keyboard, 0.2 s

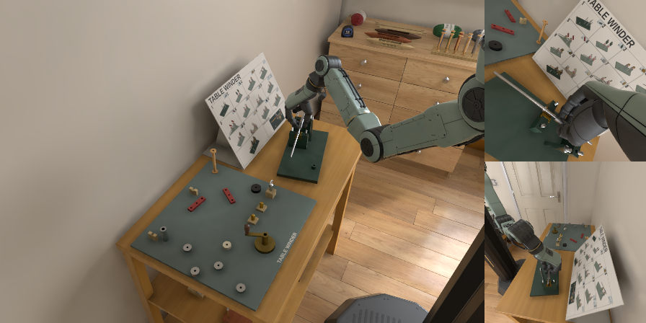R 208 875 1201, 22 98 -1, -94 21 28, 7, tips 20 42 148, 30 68 150, 7 68 149, -13 52 68. Base. Camera 976, -1 66 75, 100 2 0

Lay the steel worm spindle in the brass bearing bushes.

> f5 s1 x7
